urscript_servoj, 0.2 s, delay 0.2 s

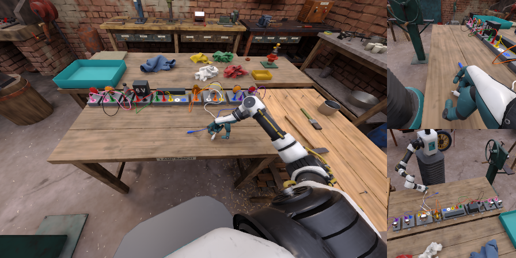R joints 13 52 101 97 -85 -19, 402 -312 851, -36 39 -85, 73 68 0, 27, tips 16 18 106, 16 76 108, 6 44 74, -10 41 66, -21 39 60. Torso joints 297. Base. Camera 98 -38 1390, 57 -27 -77, -39 -92 2
servoj([0.2221, 0.9147, 1.7654, 1.7013, -1.4918, -0.3254])
rq_move(183)
set_thumb([0.016, 0.018, 0.106])
set_index([0.016, 0.076, 0.108])
set_middle([0.006, 0.044, 0.074])
set_ring([-0.010, 0.041, 0.066])
set_little([-0.021, 0.039, 0.060])
set_torso([0.297])
set_base([0.000, 0.000, 0.0000])

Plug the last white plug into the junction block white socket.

servoj([0.2207, 0.9139, 1.7735, 1.6981, -1.4899, -0.3185])
rq_move(182)
set_thumb([0.015, 0.017, 0.106])
set_middle([0.007, 0.044, 0.074])
set_ring([-0.010, 0.041, 0.065])
set_base([0.005, -0.068, 0.1220])
